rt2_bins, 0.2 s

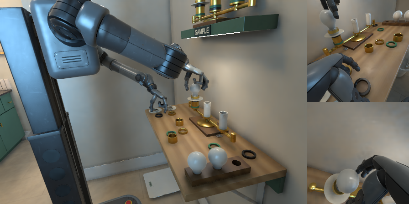R 594 14 176, 0 0 -100, 90 -44 0, 67, tips 17 4 123, 27 87 125, 6 89 124, -13 40 66. L 419 142 35, -27 -30 -91, -79 61 4, 47, tips 16 -3 123, 27 -89 124, 6 -44 75, -13 -40 66. Base. Camera 123 -769 421, 27 91 -33, 95 -31 -9

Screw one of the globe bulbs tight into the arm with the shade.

0 135 141 125 128 128 128 75 128 128 128 128 128 128 128 128 128 128 128 128 128 127 128 128 128 128 132 128 128 128 128 128 128 128 128 128 128 128 128 128 128 128
